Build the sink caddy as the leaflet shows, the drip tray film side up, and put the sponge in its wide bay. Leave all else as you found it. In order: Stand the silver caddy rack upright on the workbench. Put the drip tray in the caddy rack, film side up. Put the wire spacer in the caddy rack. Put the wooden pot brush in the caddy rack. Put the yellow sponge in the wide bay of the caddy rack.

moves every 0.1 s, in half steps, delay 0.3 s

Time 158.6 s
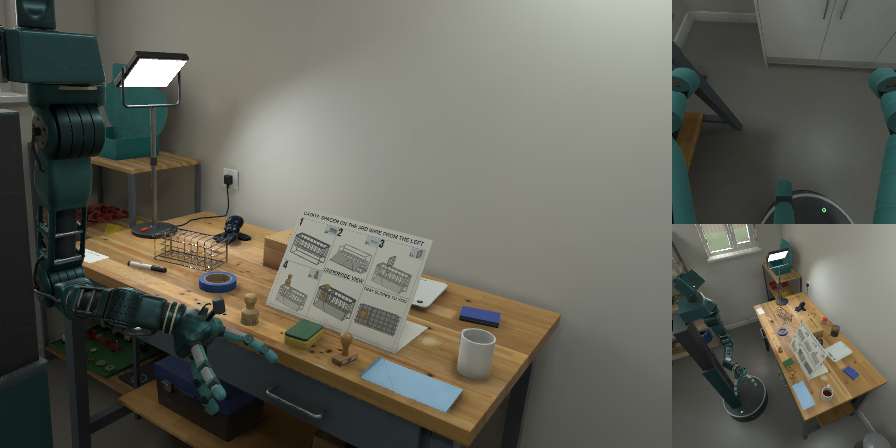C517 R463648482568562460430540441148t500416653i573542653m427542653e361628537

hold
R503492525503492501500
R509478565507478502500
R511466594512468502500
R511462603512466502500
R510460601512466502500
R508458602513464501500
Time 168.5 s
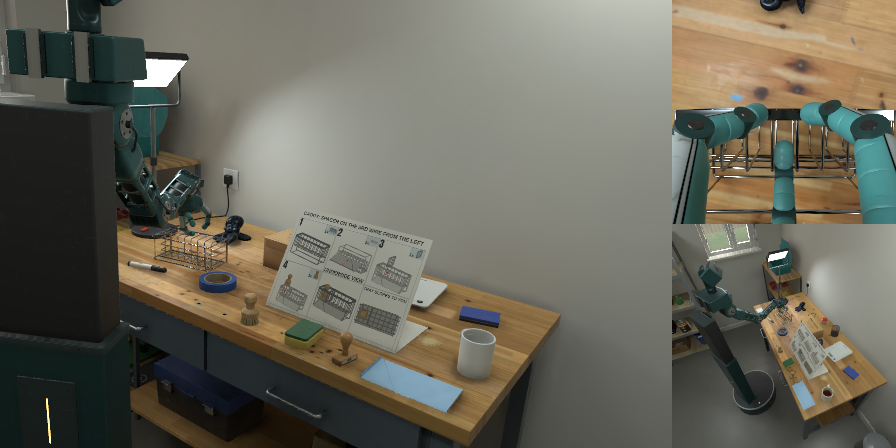C517 R392652719517589543563523426034t500475653i522513653m478513652e385608615

R504520511
hold
R500502500
hold
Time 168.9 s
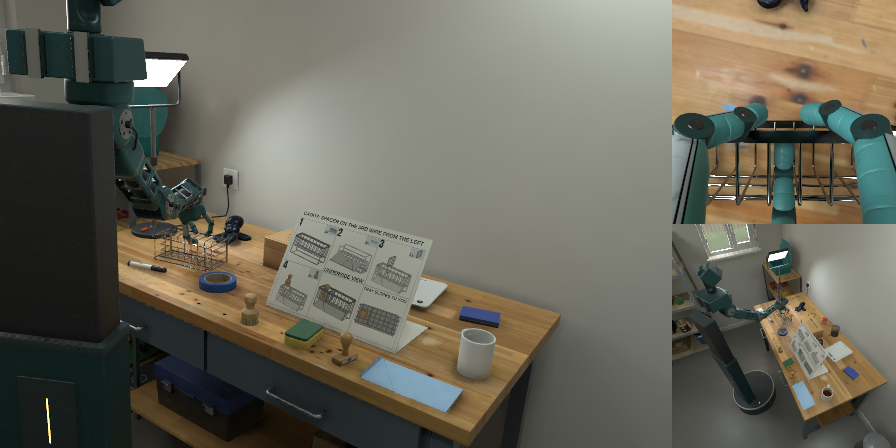C517 R393658722517588543563524426034t500475653i522513653m478513652e386604619

hold
Rt500503500i497498500m501499501
Rt500505500i495497500m503498501
Rt500505500m504498500
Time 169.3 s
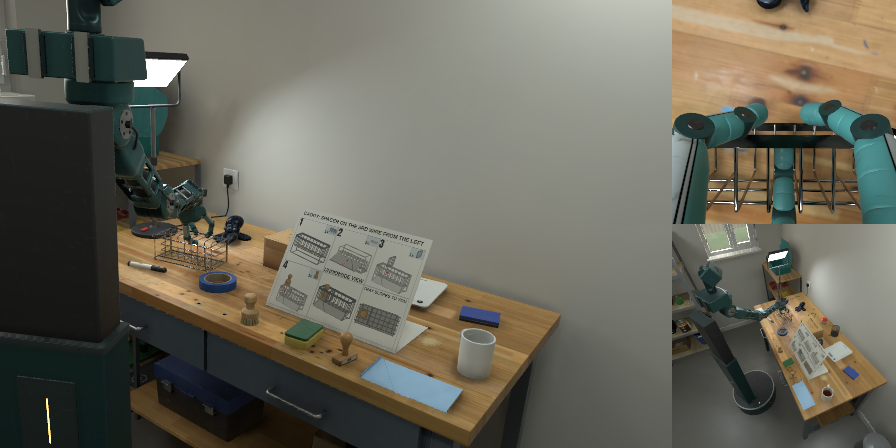C517 R393659723517588544563524426034t500475653i522513653m478513652e387603620

Rt500505500i495497500m505497500
Rt500505500i495497500m505497500
Rt500505500i495497500m505497500
Rt500505500i495497500m505497500
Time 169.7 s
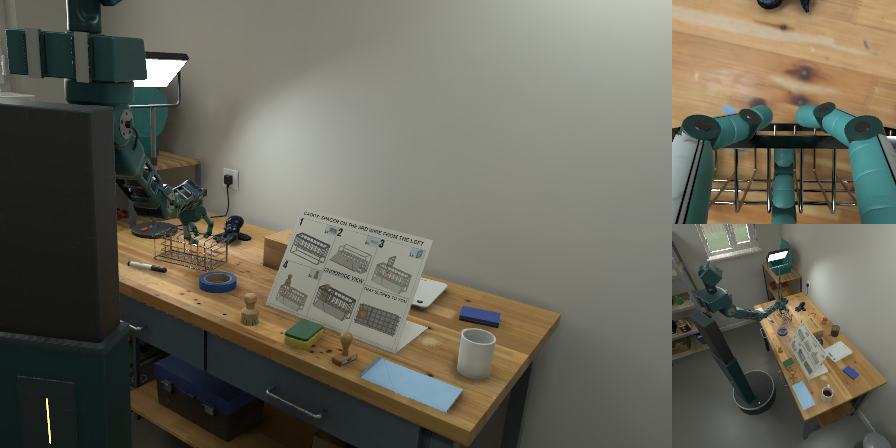C517 R393659723517588544563524426025t500480653i518510653m481511653e387603620

Rt500505500i495497500m505497500
Rt500506500i495497500m505497500
Rt500506500i495497500m505497500
Rt500506499i495497499m505497499
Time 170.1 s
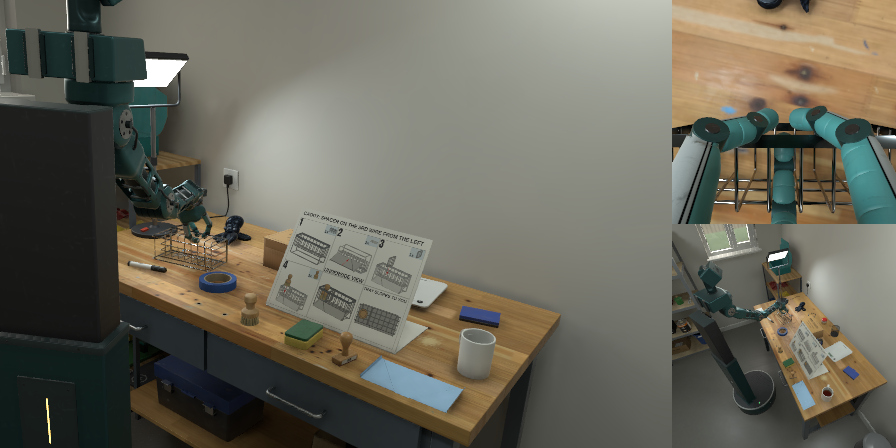C517 R393659723517588544563524426013t500486653i512507653m487508653e387603620

Rt500506499i495497499m505497499
Rt500505498i495497497m505497497
Rt500505497i494497496m505497497
Rt500515492i483490488m517490489
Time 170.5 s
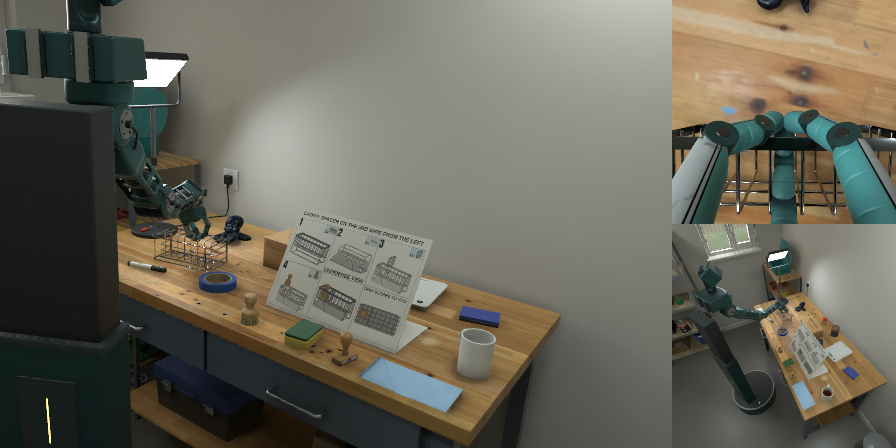C517 R393659723517588544563524426000t500492653i507504653m492505653e387603620

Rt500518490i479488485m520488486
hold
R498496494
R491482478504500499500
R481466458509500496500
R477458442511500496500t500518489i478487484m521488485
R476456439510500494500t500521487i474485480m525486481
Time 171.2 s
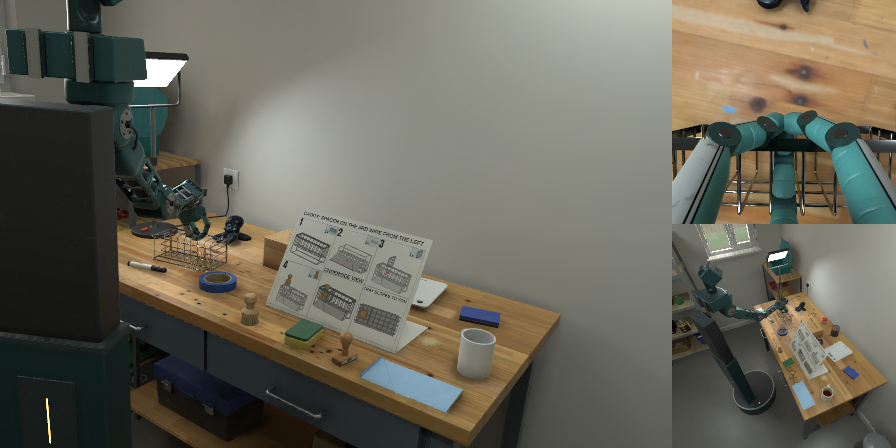C517 R393659722517588544563524426000t500493653i506503652m494503652e387603620

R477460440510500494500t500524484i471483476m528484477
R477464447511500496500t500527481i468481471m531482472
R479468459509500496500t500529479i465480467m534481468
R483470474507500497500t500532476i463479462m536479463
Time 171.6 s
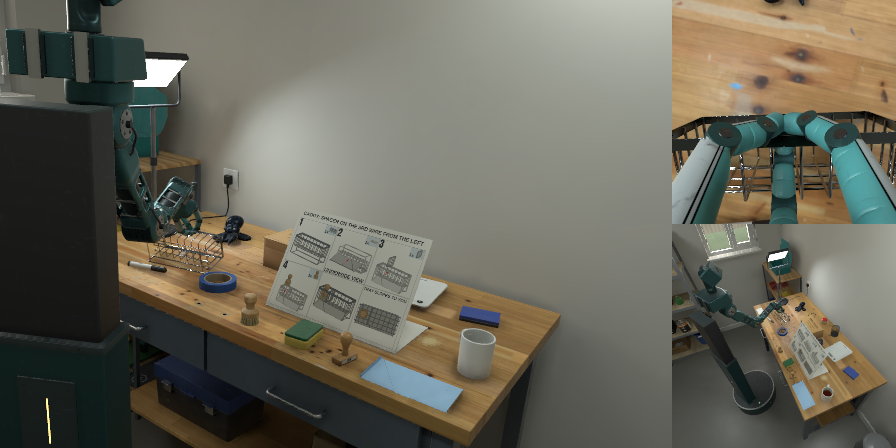C517 R389652713520585549564527428000t500494652i506503652m494503652e383615606

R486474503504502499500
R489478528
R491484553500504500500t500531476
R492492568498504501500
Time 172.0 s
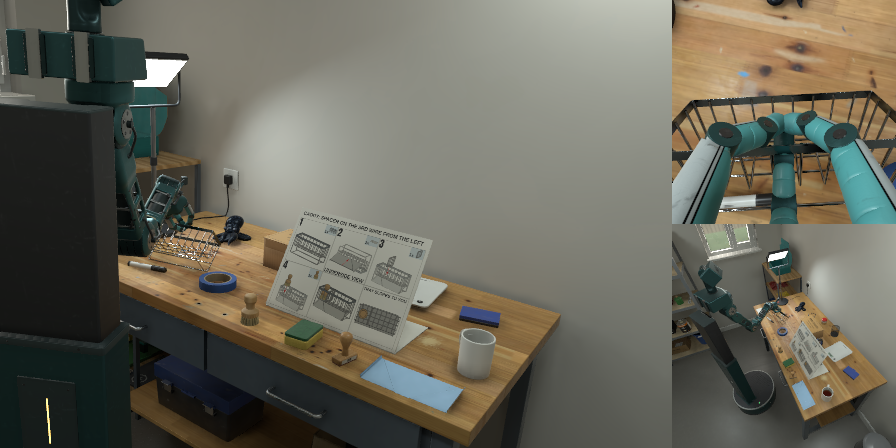C517 R385644704522580555565530430000t500494652i505503652m495503652e381621596

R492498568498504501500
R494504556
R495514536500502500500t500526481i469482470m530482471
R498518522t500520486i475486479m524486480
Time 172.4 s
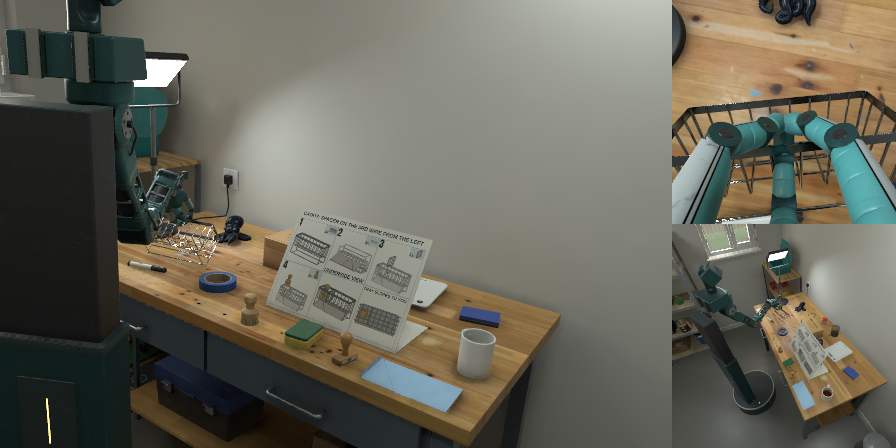C517 R383642715524581554563529428000t500494652i505503652m495503652e380616605

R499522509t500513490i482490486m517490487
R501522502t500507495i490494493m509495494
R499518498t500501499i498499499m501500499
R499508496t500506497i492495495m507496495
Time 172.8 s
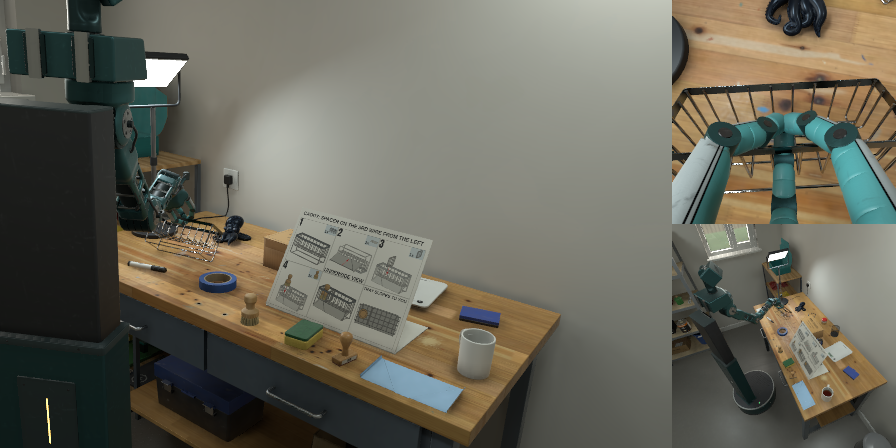C517 R382646722524581553562529427000t500494652i505503652m494503652e379610613

R491502482504500499500t500517490i479488484m520488485
R483500464506500498500t500518489i478487483m521488484
R478502450507500497500t500517490i479488485m520489486
R477502447509500496500t500520488i475486481m523487482
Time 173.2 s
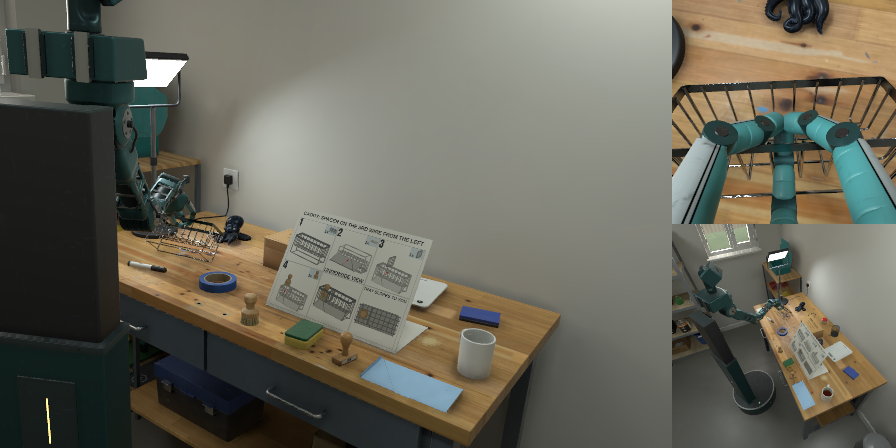C517 R382648722524581554562529427000t500492652i506504652m493504651e379610613

R475508448509500496500t500523486i472484477m527484478
R476512449509500496500t500526483i469482472m530483474
R478514455509500494500t500528479i466480467m533481469
R481516458507500495500t500531477i463479463m536479465
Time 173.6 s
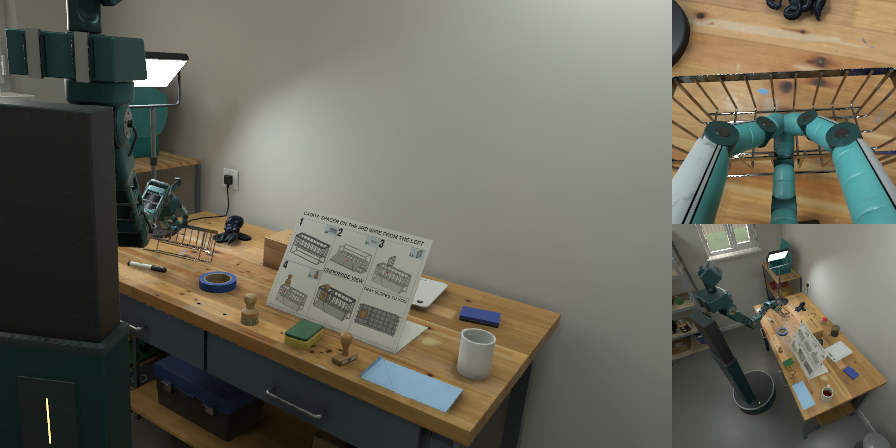C517 R379648714526578558563532429000t500494651i506503652m494503651e377618603

R482516460507500497500
R484516465507502497500t500526482i468482471m530482473
R491510478t500520486i475485479m524486480
Rt500514491i482490487m517490488
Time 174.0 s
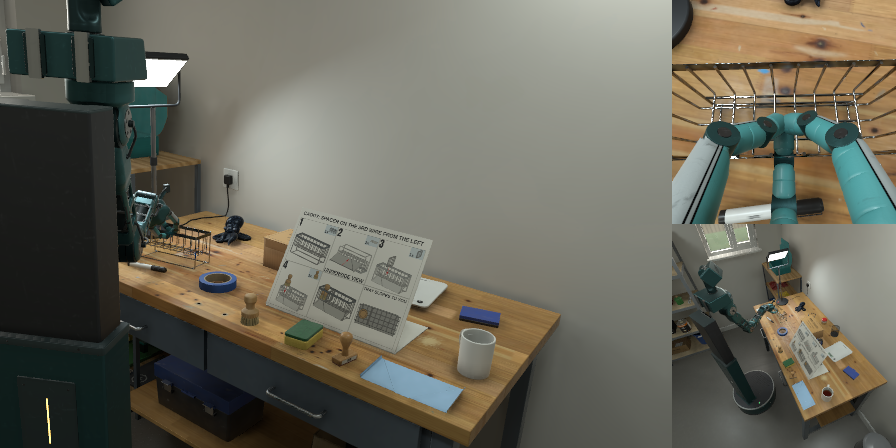C517 R374651704528573562564534431000t500494651i505503651m495503651e376624591

Rt500507495i490494493m509495494
Rt500501499i498499499m501499499
hold
Rm501499499
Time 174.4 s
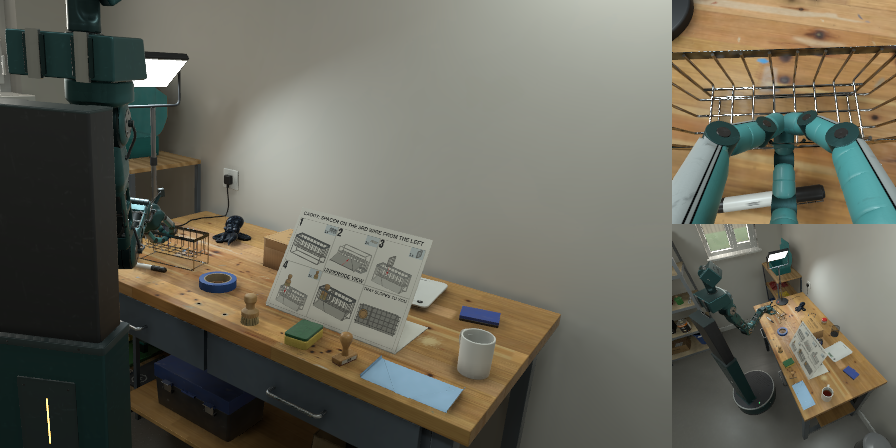C517 R372653699530571564564535432000t500493652i506503652m494503651e375626585

Rt500500499i499499499m500500499
Rt500491500i507504500m493504500
Rt500482500i516509500m484509501
Rt500481501i518510501m483510502
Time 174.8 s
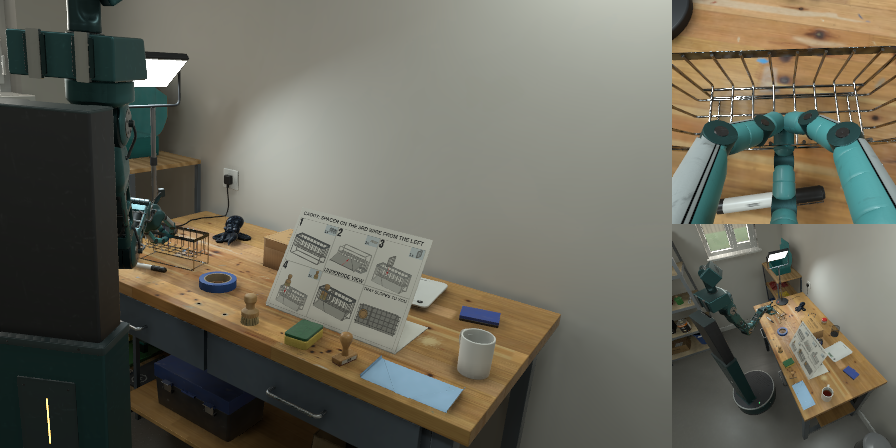C517 R372653700530571564564535432000t500492652i507504652m493504652e375626585

Rm488507501
Rt500495500
Rt500499500i502501500
hold
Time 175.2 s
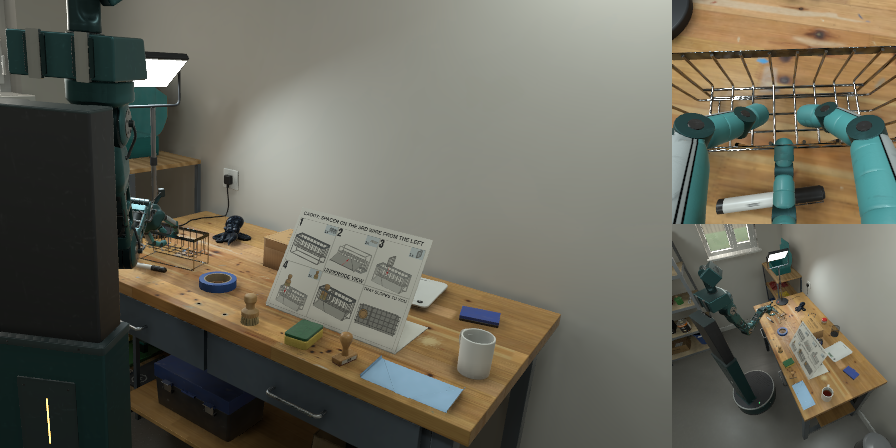C517 R372653700530571564564535432029t500476652i519511652m480511652e375626585

Rt500501500m501500500
Ri499500500
hold
Rt500501500i499499500
hold
R496494491
R489482477
R484468465
R483460462
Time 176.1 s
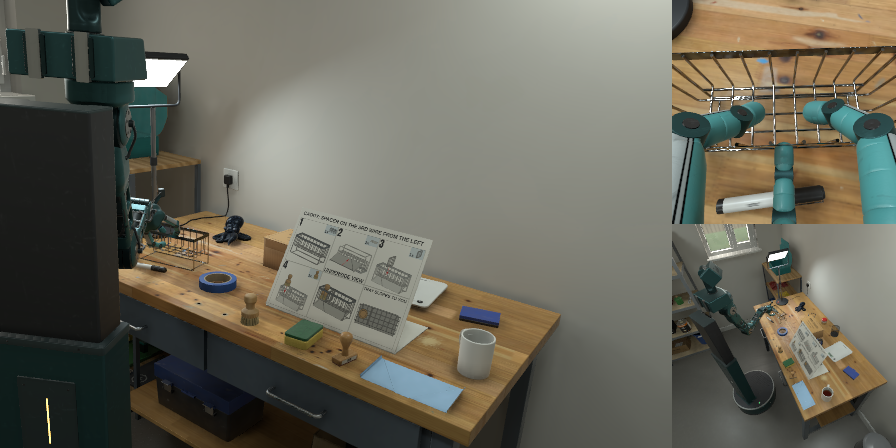C517 R372653700530571564564535432039t500472652i524514653m476514653e375626585

R486448465
R486438469
R488424475
R489416477
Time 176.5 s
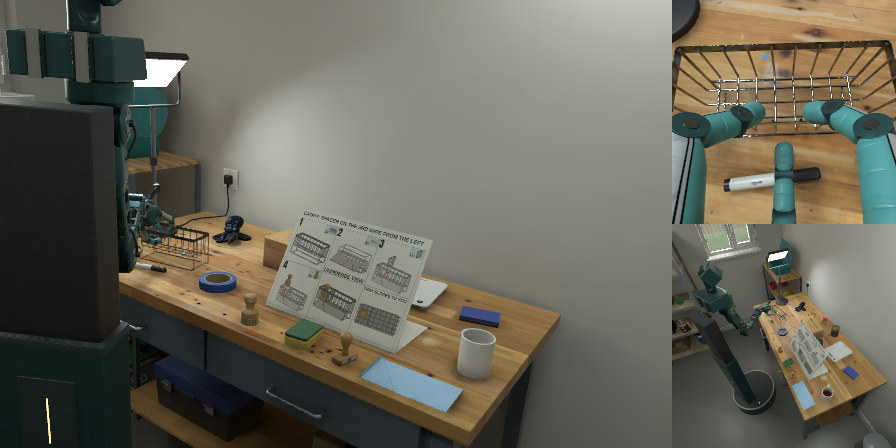C517 R369648694529571564564536432039t500473652i524514653m476514653e375627581

R491430482
R496464491
hold
hold
